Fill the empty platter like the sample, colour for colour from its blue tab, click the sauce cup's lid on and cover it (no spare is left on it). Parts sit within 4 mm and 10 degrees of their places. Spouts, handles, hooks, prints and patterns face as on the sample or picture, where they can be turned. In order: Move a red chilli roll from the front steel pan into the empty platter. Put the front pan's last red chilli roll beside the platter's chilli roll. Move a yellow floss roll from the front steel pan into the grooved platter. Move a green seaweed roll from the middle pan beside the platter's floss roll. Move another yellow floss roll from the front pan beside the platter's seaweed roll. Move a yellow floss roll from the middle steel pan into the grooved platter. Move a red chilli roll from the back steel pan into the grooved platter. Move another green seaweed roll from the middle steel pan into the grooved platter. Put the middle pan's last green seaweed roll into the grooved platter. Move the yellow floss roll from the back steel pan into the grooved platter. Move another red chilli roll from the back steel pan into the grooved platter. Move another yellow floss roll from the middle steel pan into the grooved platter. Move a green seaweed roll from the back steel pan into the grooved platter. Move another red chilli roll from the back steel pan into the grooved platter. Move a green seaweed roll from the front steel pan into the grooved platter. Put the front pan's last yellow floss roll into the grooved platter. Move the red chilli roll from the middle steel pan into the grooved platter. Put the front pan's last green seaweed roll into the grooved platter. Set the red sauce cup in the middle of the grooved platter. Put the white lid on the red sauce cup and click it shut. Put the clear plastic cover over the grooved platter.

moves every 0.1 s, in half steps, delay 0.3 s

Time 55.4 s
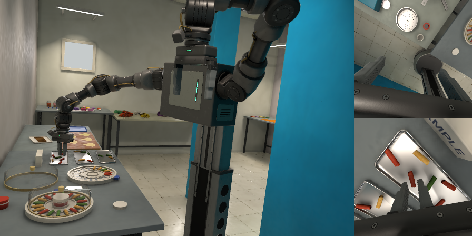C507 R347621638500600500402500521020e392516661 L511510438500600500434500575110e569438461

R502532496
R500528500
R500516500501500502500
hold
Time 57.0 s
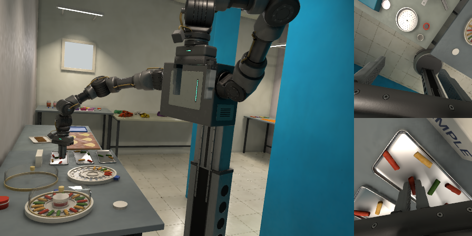C507 R347624637499600500403499523011e392518660 L511510438500600500434500575110e569438461

R587490439499468498500
R587498439502468499500
R587500439502468499500e494498487
R587502439499468498500e492500481
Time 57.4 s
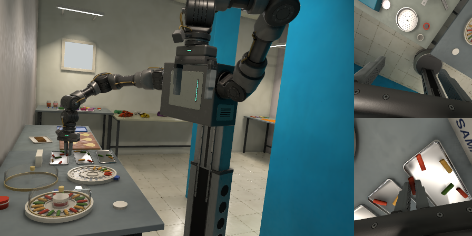C507 R360617629499600500400499503011e393512667 L511510438500600500434500575110e569438461

R585502440499468498500e490504472
R585504443500466500500
R577508446500466500500
R565514454500468497500
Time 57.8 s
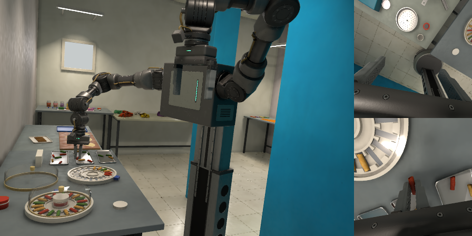C507 R379617616499600500402499479011e392512665 L511510438500600500434500575110e569438461

R547514466500472497500
R530512480500478500500
R516506492500486500500
R506502498
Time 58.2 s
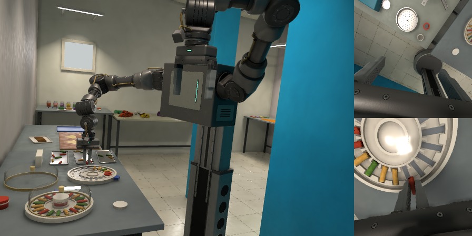C507 R394619605500600500410500457011e390515657 L511510438500600500434500575110e568438461

hold
hold
hold
R500510500
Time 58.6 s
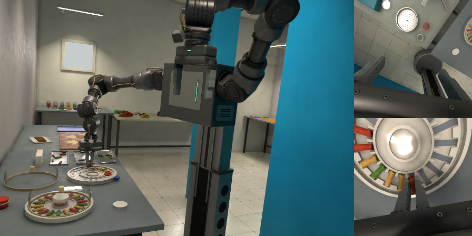C507 R397620603500600500414500449011e389516654 L511510438500600500434500575110e568438461

R500518503
R500522503
R500518500
R502514499
R500508500500502500504
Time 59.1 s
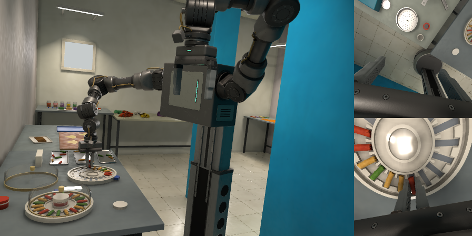C507 R397622603500600500414500449011e390518653 L511510438500600500434500575110e568439461

hold
hold
hold
R500498500
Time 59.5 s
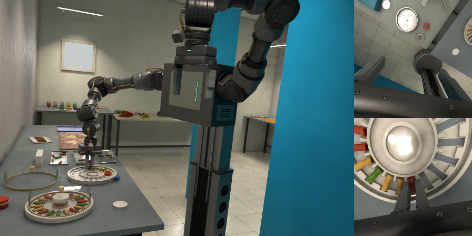C507 R397625603500600500414500450014e390519653 L511510438500600500434500575110e569438461

R500486500
R498472501
R491464520500510500500
R483464542500520500500
R474474563500530500500
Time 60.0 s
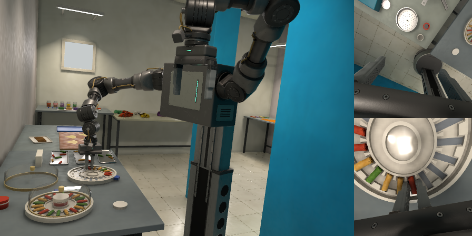C507 R397624604500600500413500450015e390519653 L511510438500600500434500575110e569439461

R469486575500536500505
R469496578500536500500e524480566
R469500578500536500500
R467500576500538500500
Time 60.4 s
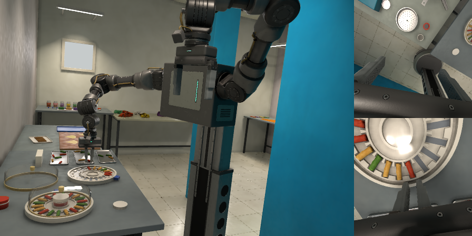C507 R393617611500600500408500462015e392514662 L511511438500600500434500575110e568439461

R467500579500538500500
R466500578500536500500
R467500579500536500500
R469500578500538500500
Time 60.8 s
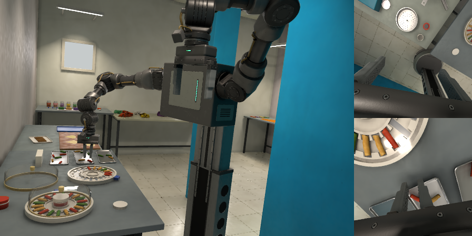C507 R386617628500600500401500488020e397511676 L511510438500600500434500575110e569438461

R466500578501538502500
R467500576501536502500
R469500578500536500500
R467500576500536500500
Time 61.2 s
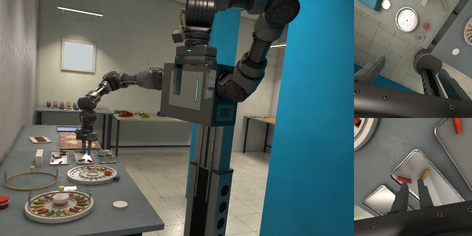C507 R379617644500600500401500515020e403509686 L511510438500600500434500575110e569438461

R466500578500538500500
R469502578501538502500
R469504578501538502500
R468510571500536500500
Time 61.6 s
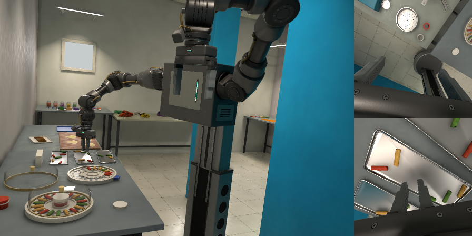C507 R372617660500600500409500541020e407507691 L511510438500600500434500575110e569438461

R471514568500536500500
R478516549501532502500
R487514534501526502500
R493508516500514500500
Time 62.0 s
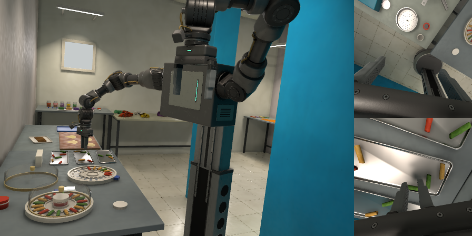C507 R365618677500600500423500564020e409508693 L511510438500600500434500575110e569438461

hold
hold
R502498499501500502500
hold
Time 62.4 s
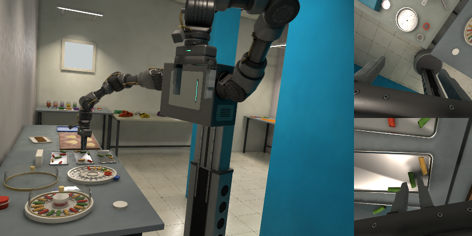C507 R362621685500600500437500577020e408509692 L511510438500600500434500575110e569438461

R500500500
R500502500
R502514499500502500500
R505526496500504500500
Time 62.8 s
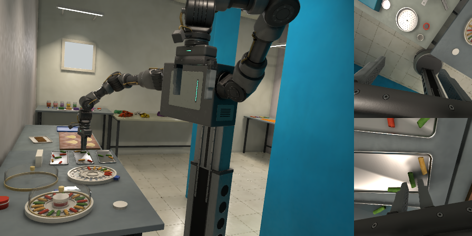C507 R362621684500600500437500577020e408509692 L511510438500600500434500575110e569438461

R504532499
R502528499
R500516500
hold
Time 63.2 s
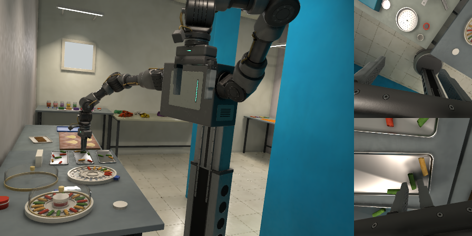C507 R362624684500600500438500578020e407511691 L511510438500600500434500575110e569438461

hold
R503500500500500500490
hold
R500500500
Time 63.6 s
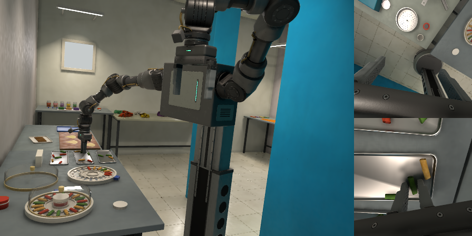C507 R362627684500600500438500579020e406513689 L511510438500600500434500575110e569438461

hold
R499498498
R500486500
R500472497500502500500
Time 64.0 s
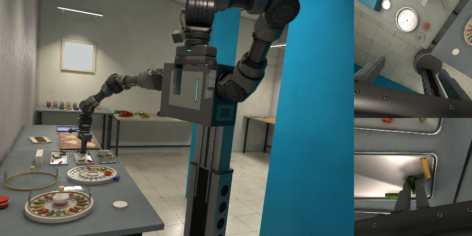C507 R363628684500600500438500579011e406513689 L511510438500600500434500575110e569438461

R507456484500512500500
R512452464500522500500
R521462438500532500500
R529480416500538500500
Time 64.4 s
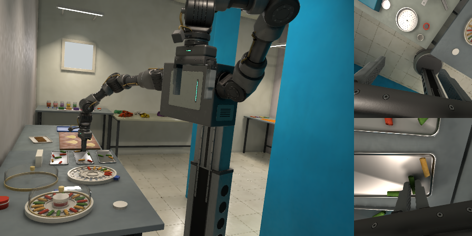C507 R363624684500600500439499580010e407511691 L511510438500600500434500575110e569438461

R532492406500538500500
R532498404499538498500e479500478
R532500404499540498500
R532500404500540500500
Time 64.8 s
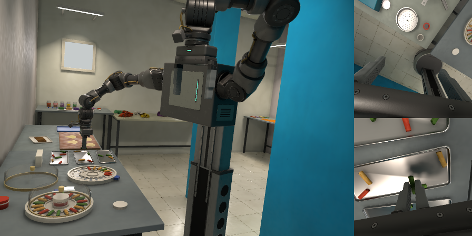C507 R368617670499600500460499591010e409508694 L511510438500600500434500575110e569438461

R534502407500540500500
R533500405500540500500
R530500405500540500500
R530500405499540498500
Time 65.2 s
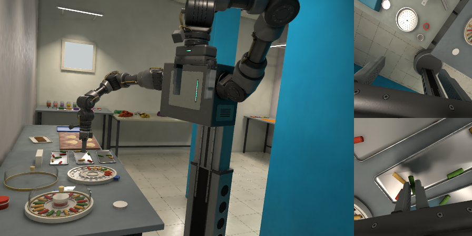C507 R374617649499600500487500599010e405508688 L511510438500600500434500575110e569438461

R532500404499540498500
R533500405500540500500
R533502405500540500500
R533504405500540500500e471518421
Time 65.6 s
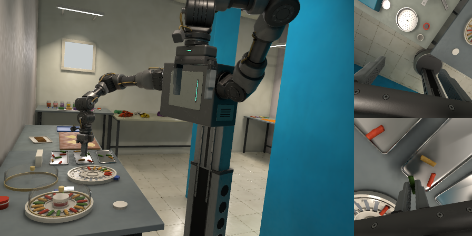C507 R381617629500600500516500599010e399512678 L511510438500600500434500575110e569438461

R529508416500540500500
R524512428500540500500
R518514446500536500500
R513512463500528500500
